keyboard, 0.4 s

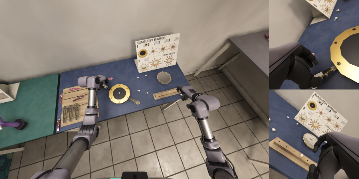R 351 652 250, -3 99 13, -26 -13 96, 19, tips 15 23 108, 23 70 110, 5 43 74, -11 40 66, -27 38 59. L -270 727 373, -1 100 -3, -46 -3 -89, 35, tips 15 -22 125, 23 -72 126, 5 -72 125, -11 -40 66, -27 -38 59. Base. Head 0 66. Camera 786, 0 91 41, 100 0 0

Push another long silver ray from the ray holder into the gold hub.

R> x1 L> a21 r5 s35 i1 e11 z2 index 0 -1 0 middle 0 -2 0
